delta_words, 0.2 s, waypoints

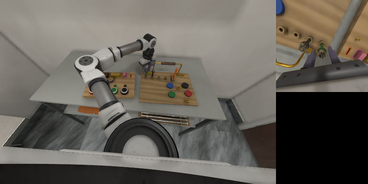R 64 501 543, 0 100 1, -87 0 -49, 41. Base. Head 4 56. Camera 598, 0 83 56, 100 0 0

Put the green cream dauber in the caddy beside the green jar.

R down 5 close 20 B500500500 E498499
